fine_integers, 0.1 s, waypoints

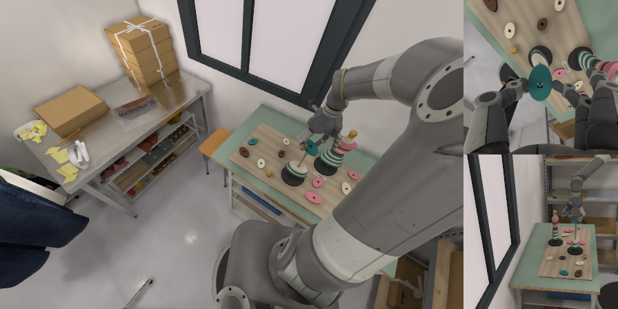R 509 -67 287, 0 0 -100, 45 -89 0, 44, tips 0 -36 176, 30 94 176, 0 32 178, -30 95 176. Base. Camera 10 170 869, 55 11 -83, 19 -98 0
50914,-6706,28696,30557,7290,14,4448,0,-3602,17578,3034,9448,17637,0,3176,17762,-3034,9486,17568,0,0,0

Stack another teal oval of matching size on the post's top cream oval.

50902,-6699,28197,30519,7421,28,2955,0,-2762,17412,3034,9567,17586,0,2167,17523,-3034,9497,17559,0,0,-7
